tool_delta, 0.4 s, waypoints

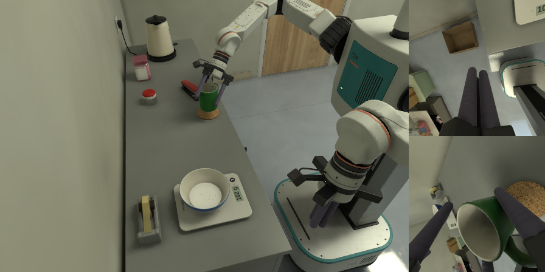R -28 609 887, -42 72 -55, -45 36 82, 91. L 227 550 305, -18 97 -16, -19 12 97, 8. Camera 1524, -3 68 74, 100 4 0

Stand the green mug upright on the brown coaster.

R473541517499499500490 L500500500500500500492
